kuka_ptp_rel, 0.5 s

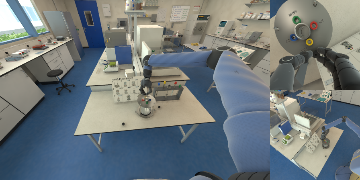R joints 96 34 -107 91 -75 4 90, 831 -207 1002, 1 0 -100, 55 83 1, 12, tips 0 -18 176, 15 16 177, -15 17 177. Torso joints 822. Base. Camera 143 -17 1647, 76 -9 -65, -12 -99 0

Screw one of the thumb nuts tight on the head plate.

PTP_REL {A1 -2.62, A2 0.50, A3 4.96, A4 -0.35, A5 -3.65, A6 -2.00, A7 50.48}
GRIP(0.0)
SET_torso({t1 -5.4})
